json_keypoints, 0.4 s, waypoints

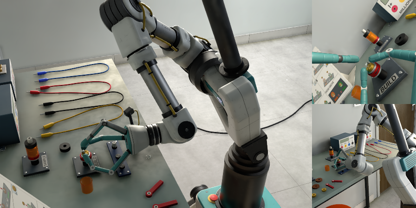R 615 70 61, 100 -5 -3, -4 -9 -100, 23, tips 0 -18 168, 16 9 168, -16 9 168. Camera 668 879 766, -27 -77 -57, -94 33 0
{"arm": {"points": [495.2, 75.1, 64.9, 615.8, 71.6, 82.7, 614.3, 67.6, 39.5], "thumb": [0.0, -18.0, 167.7], "index": [15.7, 8.9, 167.8], "middle": [-15.8, 9.0, 167.6]}}

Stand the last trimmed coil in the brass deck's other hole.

{"arm": {"points": [488.5, 76.4, 84.3, 609.9, 74.3, 96.0, 606.1, 66.3, 53.6], "thumb": [0.0, -17.6, 167.6], "index": [15.8, 8.9, 167.7], "middle": [-16.2, 9.3, 167.7]}}
